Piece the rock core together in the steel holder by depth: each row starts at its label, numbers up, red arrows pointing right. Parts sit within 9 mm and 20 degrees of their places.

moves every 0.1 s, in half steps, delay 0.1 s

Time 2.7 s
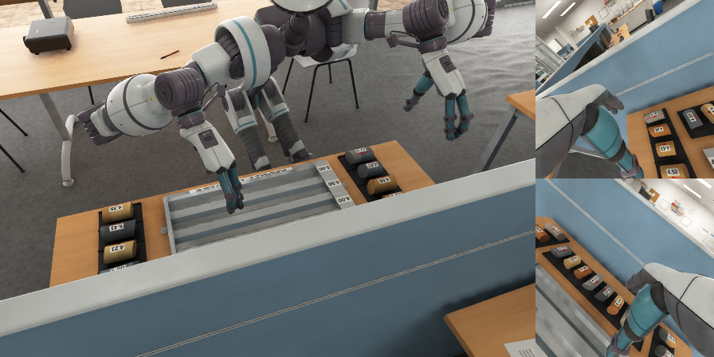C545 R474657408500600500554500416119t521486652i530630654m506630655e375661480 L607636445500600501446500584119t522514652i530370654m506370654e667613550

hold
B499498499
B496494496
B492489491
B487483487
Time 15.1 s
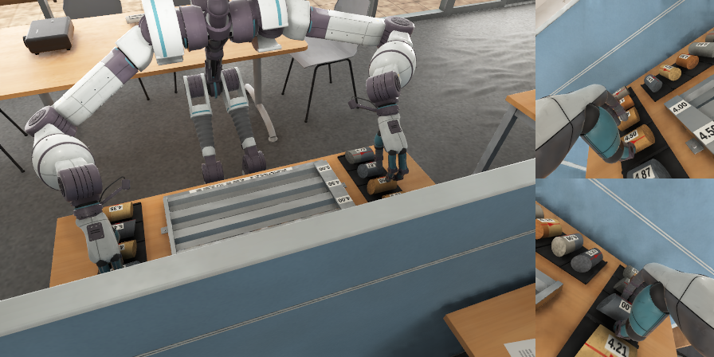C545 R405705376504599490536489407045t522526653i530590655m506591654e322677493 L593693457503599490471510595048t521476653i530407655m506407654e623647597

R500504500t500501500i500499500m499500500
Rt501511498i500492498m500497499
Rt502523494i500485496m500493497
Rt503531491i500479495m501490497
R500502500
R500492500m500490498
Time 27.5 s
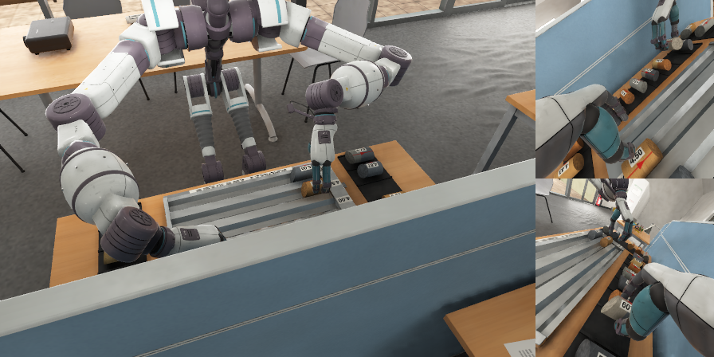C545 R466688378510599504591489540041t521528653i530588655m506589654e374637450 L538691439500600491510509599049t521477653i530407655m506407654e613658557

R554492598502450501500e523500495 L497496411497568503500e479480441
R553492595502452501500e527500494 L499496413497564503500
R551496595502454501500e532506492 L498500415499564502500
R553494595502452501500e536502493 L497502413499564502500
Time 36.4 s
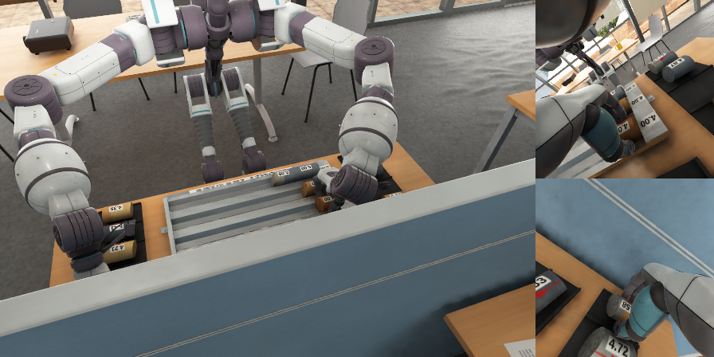C545 R416705341503599490534490407048t522524653i530592655m506592654e342632464 L548705437497599510531510406041t521472653i530412655m506411654e581628507

R500504500 Lt500501500i500499500m500499500
Rt500504500i500500499m500501500 L500498500
Rt500505499i500495499m500498499 Lt500501500i500499500m500499500
Rt501517496i500487497m500494498 L500498500m500499500
Rt502527493i500479495m501489497 L500490500t500502500i500497500m500497500
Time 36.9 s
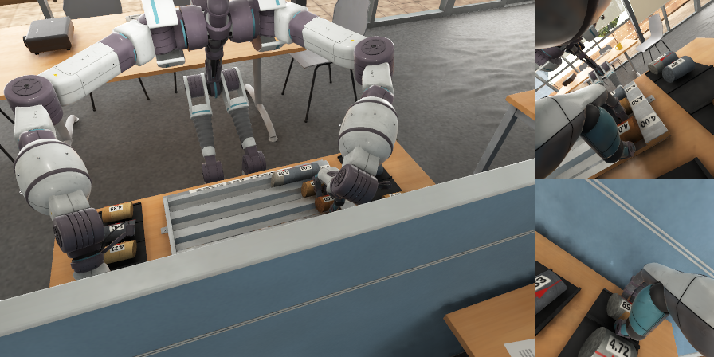C545 R416706341503599490534490407043t522527653i530590655m505590654e342633464 L548705437497599510531510406045t521475653i530410655m506409655e581628507

Rt502529492i500478495m501489497 L500478500
R500490500t502529492m501489497 L500464500i500498500m500499500
R500476500 L502452501500498500500
R500452500 L510450495500484500500e510476509
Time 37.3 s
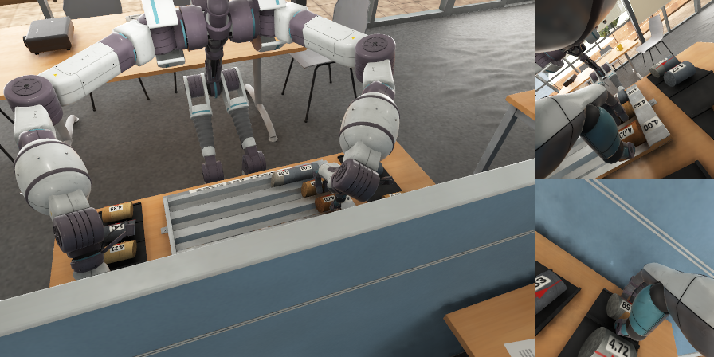C545 R416704341503599490534490407041t521527653i531588655m506589654e342632464 L548698437497599510532510406049t521477653i530407655m506407655e582625508

R504436506500498500500t503530492 L523454488500468500500t501500500e513478513
R519426519500486500500 L542470482500446500500e524496518
R538430538500470500500 L554484476501428503500e534508530
R563456565500446500500 L560496471501420503500e539512536
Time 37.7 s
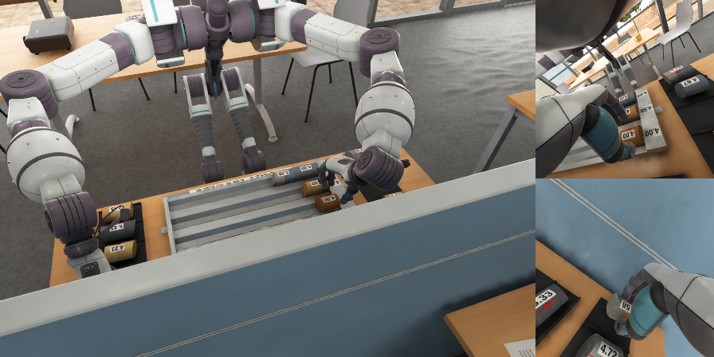C545 R419690345504599490544490411041t521527653i531588655m506589654e339628465 L555691433494599508564510424049t521476653i530407655m506407655e587623512

R584478584502428501500 L561496469499418502500e545504544
R594492594503420499500 L560496471500418500500
R595492596503418499500e516524489 L560496471497418501500
R595496596503418499500e530524480 L559498473497418501500
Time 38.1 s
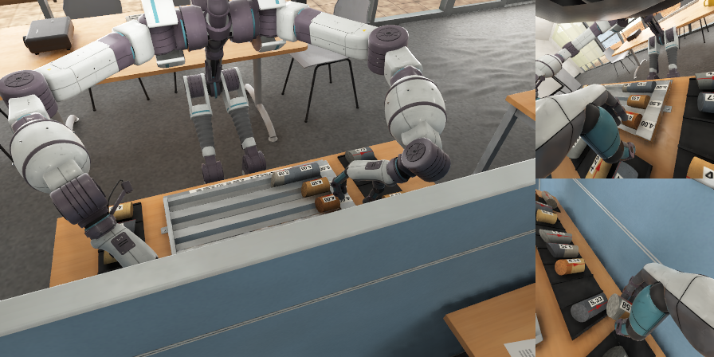C545 R438687364508599493584490447041t521527653i531588655m506589654e339631466 L568690426491599504596510473049t521477653i530407655m506407655e596624521

R599496595503418497500e542526476 L559496473497418501500
R597496595504418499500e557524468 L558496471497418501500
R597498597504418499500e566520465 L558498471497418501500
R599498597504418499500t504530492e578518462 L557502472497418501500
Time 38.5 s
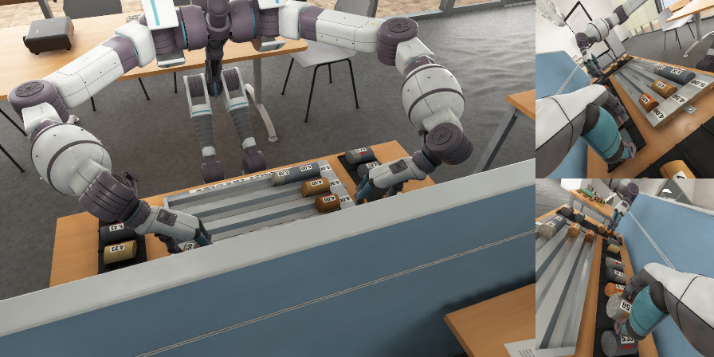C545 R458686384510599499599490503041t521527653i531588655m506589654e349635460 L580690420490600498594510532049t521477653i530407655m506407655e606623535

R599498595504418499500e591518460 L557502472496416499500
R599498595504418501500e604512458 L557502472496416499500
R597502595504418501500e614508459 L555504474496418501500
R596502592502420501500e617504464 L551504472496422501500
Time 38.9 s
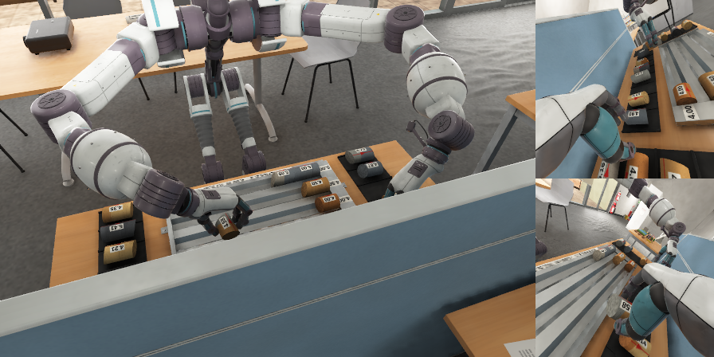C545 R478686405509599505580490559041t522527653i531588655m506589654e369638452 L592690414494600493559509580049t521477653i530407655m506407655e612617546

R593502589502424501500e619504471 L549504474498426499500
R583502582502432501500e615504476 L543506476499432497500
R573502572501440503500e606502484 L537506476499438497500
R568502568501444503500e602500489 L534508480499444497500
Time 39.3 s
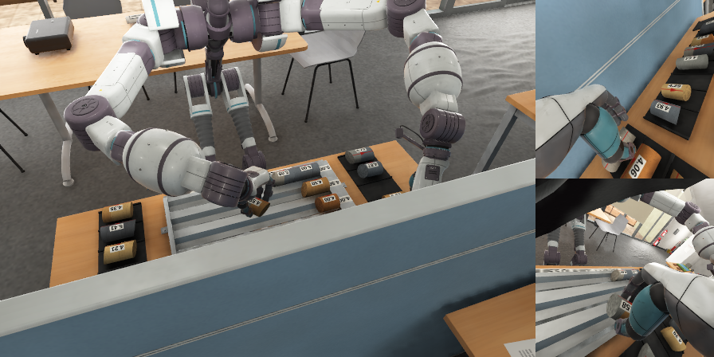C545 R495687422505599509542490590041t522527653i531588655m506589654e391639447 L602692408498600491513509599049t521477653i530407655m506407655e609602546

R569502567501444503500e603498494 L531504483499450497500e448412458
R567504566501446503500e602498497 L530504487499458497500e462446467
R567504566501446503500e600498503 L527508488501462498500e476478475
R569502567500446500500e603496508 L525510487499466497500e482492479
